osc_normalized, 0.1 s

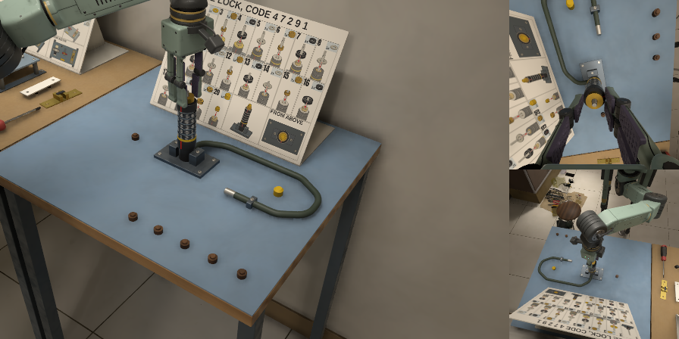R 797 -97 170, 0 0 -100, -98 20 0, 35. Base. Camera 80 -643 679, 70 37 -61, 52 -85 8

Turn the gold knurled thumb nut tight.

[0.000, 0.000, 0.000, 0.001, 0.000, 0.358, 0.41, 0.000, 0.000, 0.000]
